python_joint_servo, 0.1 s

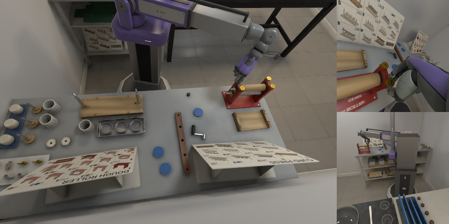R joints -75 93 247 -36 -102 102, 342 659 1036, 0 1 -100, 85 -53 0, 16, tips 11 30 121, 24 61 122, 6 61 122, -8 28 66, -17 30 58. Torso joints 696. Base. Camera 933 317 1705, -44 -1 -90, -16 98 7
arm.servo_j([-1.306, 1.629, 0.247, -0.630, -1.785, 1.783])
arm.gripper.move(0.016)
arm.move_thumb(0.011, 0.030, 0.121)
arm.move_index(0.024, 0.061, 0.122)
arm.move_middle(0.006, 0.061, 0.122)
arm.move_ring(-0.008, 0.028, 0.066)
arm.move_little(-0.017, 0.030, 0.058)
torso.move(0.696)
base.move(0.000, 0.000, 0.000)

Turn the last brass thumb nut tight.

arm.servo_j([-1.295, 1.625, 0.277, -0.589, -1.933, 1.994])
arm.gripper.move(0.001)
arm.move_thumb(0.019, 0.042, 0.117)
arm.move_index(0.023, 0.058, 0.121)
arm.move_middle(0.006, 0.058, 0.121)
arm.move_ring(-0.008, 0.028, 0.065)
arm.move_little(-0.016, 0.030, 0.058)
